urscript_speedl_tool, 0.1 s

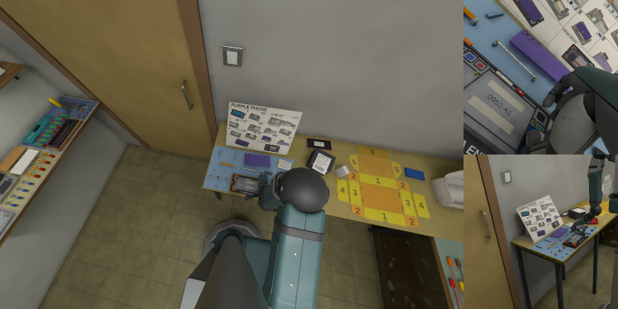R 162 890 209, 0 100 5, 20 -5 98, 25, tips 17 20 105, 16 76 108, 6 44 74. Base. Head 100 66. Camera 909, 0 91 41, 100 0 0

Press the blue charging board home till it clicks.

speedl(in_tool([0.003, -0.003, -0.015, 0.00, 0.00, 0.00]), a=5)
rq_move(197)
set_thumb([0.003, 0.068, 0.002])
set_index([0.012, -0.059, 0.000])
set_middle([0.000, 0.000, 0.000])
set_base([0.000, 0.000, 0.00])
set_head([0.00, 0.00])
